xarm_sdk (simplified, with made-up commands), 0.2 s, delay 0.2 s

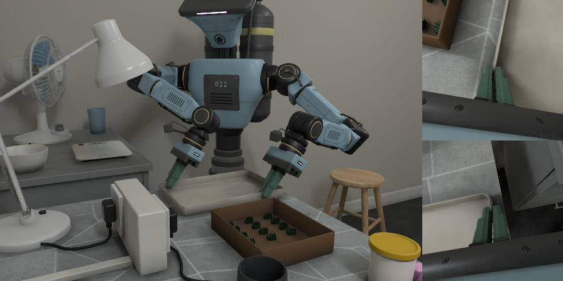R 528 -21 744, 39 -39 -83, -70 -71 0, 4. L 523 254 747, 41 -42 -81, -71 -71 0, 5. Camera 1414 404 1084, -92 -31 -22, -32 95 0
right.set_servo_cartesian([528.3, -20.5, 744.3, -179.7, -33.5, -44.9])
right.set_gripper_position(33)
left.set_servo_cartesian([523.2, 253.7, 747.1, 179.9, -35.9, -44.9])
left.set_gripper_position(37)

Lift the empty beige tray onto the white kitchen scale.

right.set_servo_cartesian([527.6, -21.2, 752.3, -179.8, -33.5, -45.0])
right.set_gripper_position(4)
left.set_servo_cartesian([523.6, 253.3, 755.1, 179.9, -35.9, -44.9])
left.set_gripper_position(0)
